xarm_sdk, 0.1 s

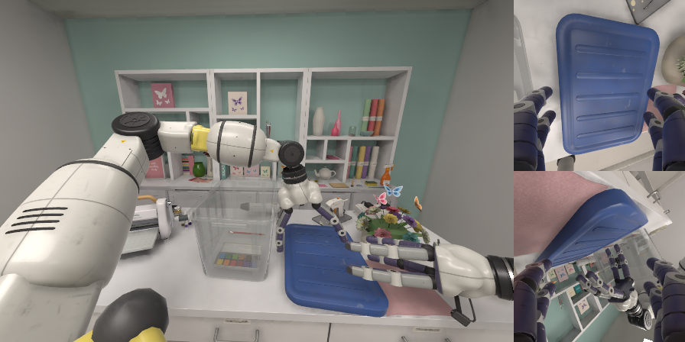R 708 116 114, -2 96 -29, -92 9 37, 202, tips 29 -116 235, 29 116 235, -29 117 235, -29 -117 235. L 700 300 86, 16 -21 -96, 56 -78 27, 202, tips 29 117 235, 29 -116 235, -29 -115 235, -29 117 235. Camera 143 63 499, 72 65 -25, 67 -74 0
right.set_servo_cartesian([708.3, 116.1, 114.4, 127.4, 61.9, -144.8])
right.set_gripper_position(850)
right.move_thumb(29.3, -116.3, 234.8)
right.move_index(29.5, 116.5, 234.7)
right.move_middle(-29.5, 116.5, 234.7)
right.move_ring(-29.5, -116.5, 234.7)
left.set_servo_cartesian([700.2, 300.0, 86.5, 164.6, -0.3, 35.7])
left.set_gripper_position(850)
left.move_thumb(29.5, 116.9, 234.5)
left.move_index(29.5, -115.9, 235.2)
left.move_middle(-29.5, -115.4, 234.8)
left.move_ring(-29.5, 116.8, 234.5)

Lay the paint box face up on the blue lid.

right.set_servo_cartesian([708.2, 114.7, 125.4, 127.3, 61.9, -144.9])
right.move_thumb(29.0, -116.8, 234.6)
right.move_index(29.5, 116.3, 234.7)
right.move_middle(-29.5, 116.3, 234.7)
right.move_ring(-29.5, -116.3, 234.7)
left.set_servo_cartesian([700.1, 298.6, 97.5, 164.5, -0.3, 35.8])
left.set_gripper_position(790)
left.move_thumb(29.5, 103.9, 234.5)
left.move_index(29.5, -104.9, 234.2)
left.move_middle(-29.5, -103.4, 234.8)
left.move_ring(-29.5, 104.9, 234.5)
